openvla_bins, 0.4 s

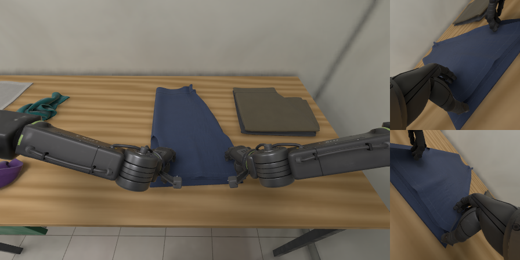R 118 118 555, -1 65 76, -27 -74 62, 60, tips 13 3 104, 17 75 105, 4 76 105, -11 76 102, -24 78 91. L -81 121 550, 0 65 76, -20 75 -63, 60, tips 13 -3 105, 18 -76 105, 4 -76 105, -11 -76 102, -23 -77 91. Base. Head 0 48. Camera 1318, 0 -67 -75

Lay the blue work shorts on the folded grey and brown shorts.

128 130 130 128 128 128 190 128 128 128 128 128 128 128 128 128 128 128 128 128 128 128 128 130 130 128 128 128 190 128 128 128 128 128 128 128 128 128 128 128 128 128 128 128 128 128 128 128 128
